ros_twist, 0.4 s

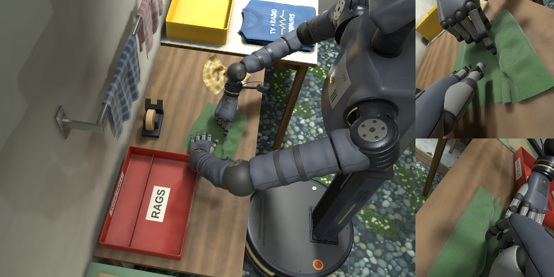R 396 -153 796, -1 -1 -100, 23 97 -1, 50, tips 14 2 125, 15 92 125, 6 43 74, -10 40 66, -22 39 60. L 475 -9 762, 0 -7 -100, -4 100 -7, 30, tips 55 -104 75, 27 -144 97, 4 -154 101, -17 -144 98, -39 -121 87. Base. Camera 427 765 2099, 3 -54 -84, -99 -10 3

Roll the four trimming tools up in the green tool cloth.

right_twist: {linear: {x: -0.004, y: 0.001, z: 0.000}, angular: {x: 0.00, y: 0.00, z: -0.02}}
right_gripper: {position: 0.050}
right_thumb: {thumb_x: 0.000, thumb_y: 0.000, thumb_z: 0.000}
right_index: {index_x: 0.000, index_y: 0.000, index_z: 0.000}
right_middle: {middle_x: 0.000, middle_y: 0.000, middle_z: 0.000}
right_ring: {ring_x: 0.000, ring_y: 0.000, ring_z: 0.000}
right_little: {little_x: 0.000, little_y: 0.000, little_z: 0.000}
left_twist: {linear: {x: 0.002, y: 0.001, z: 0.003}, angular: {x: 0.00, y: 0.00, z: 0.00}}
left_gripper: {position: 0.015}
left_thumb: {thumb_x: 0.000, thumb_y: 0.000, thumb_z: 0.000}
left_index: {index_x: 0.000, index_y: 0.000, index_z: 0.000}
left_middle: {middle_x: 0.000, middle_y: 0.003, middle_z: 0.003}
left_ring: {ring_x: 0.000, ring_y: 0.000, ring_z: 0.000}
left_little: {little_x: 0.000, little_y: -0.003, little_z: -0.003}
cmd_vel: {linear: {x: 0.000, y: 0.000}, angular: {z: 0.000}}
